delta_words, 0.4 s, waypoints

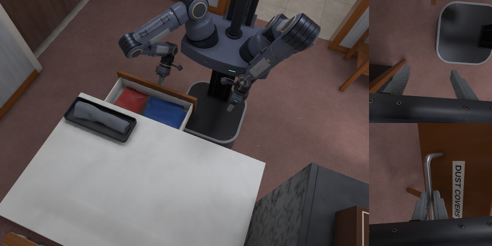R -88 1255 903, -26 71 -65, -26 -70 -66, 10. L 287 1099 707, -11 99 4, 37 0 93, 73. Base. Camera 1940, 4 88 47, 100 -5 0

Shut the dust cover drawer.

R left 58 near 145 tipaway 0 close 10 L right 0 B500500500
